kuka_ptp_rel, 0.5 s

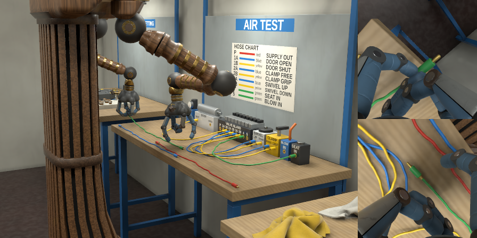R joints 28 61 -110 120 56 -99 5, 423 -22 62, 0 -17 -98, -4 98 -17, 0, tips 0 35 114, 65 0 179, 0 -7 139, -64 0 179. L joints 100 79 -119 107 59 -69 -69, 413 673 40, 0 17 -98, -5 98 17, 0, tips 0 -34 115, 11 -1 156, 0 7 140, -11 -1 156. Torso joints 465. Base. Camera -643 -2087 628, 45 87 -20, 89 -46 0

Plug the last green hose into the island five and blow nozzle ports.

R: PTP_REL {A1 -0.98, A2 -1.73, A3 -1.00, A4 -2.67, A5 -1.97, A6 1.38, A7 0.73}
R: SET_thumb({thumb_x 0.0, thumb_y 0.3, thumb_z -1.2})
R: SET_middle({middle_x 0.0, middle_y 0.5, middle_z 1.8})
L: PTP_REL {A1 0.01, A2 0.01, A3 0.00, A4 0.05, A5 -0.03, A6 -0.02, A7 0.04}
